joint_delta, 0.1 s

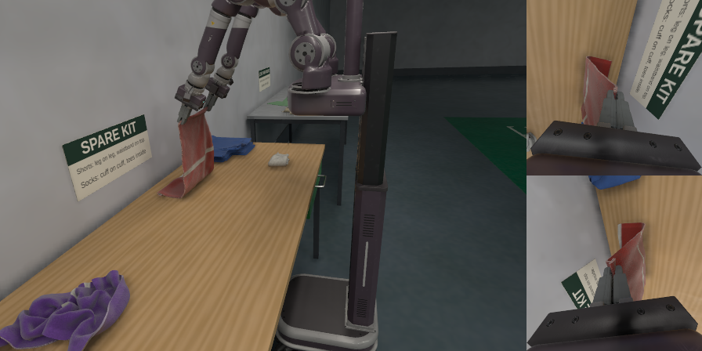R joints -8 35 16 105 1 -8 -84, 551 -124 1132, 51 7 -86, -86 1 -51, 7. L joints -7 18 47 85 0 -1 -82, 546 126 1135, 51 -7 -86, 86 3 51, 4. Torso joints 934. Base. Camera -72 1241 1401, 25 -89 -38, -97 -25 -5

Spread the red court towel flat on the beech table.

R499499534514485468518501 L498519491544482463521498 T501
